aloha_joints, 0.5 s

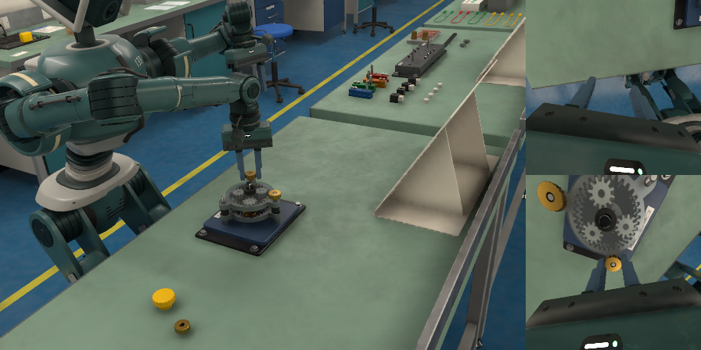R joints 106 4 -106 87 -73 77 134, 429 53 92, 1 0 -100, -82 -57 -1, 26. L joints 140 97 -108 141 -73 103 27, 272 327 186, 19 -8 -98, -36 -93 1, 61. Torso joints 355. Base. Camera 1059 -863 669, -48 74 -46, 85 52 -6
[2.448, 1.689, -1.887, 2.462, -1.274, 1.799, 0.478, 0.56, 1.855, 0.074, -1.843, 1.521, -1.279, 1.340, 2.340, 0.24, 0.355, 0.000, 0.000, 0.000]

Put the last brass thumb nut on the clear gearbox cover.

[2.448, 1.688, -1.887, 2.462, -1.274, 1.798, 0.478, 0.56, 1.854, 0.075, -1.842, 1.520, -1.279, 1.341, 2.339, 0.38, 0.355, 0.000, 0.000, 0.000]
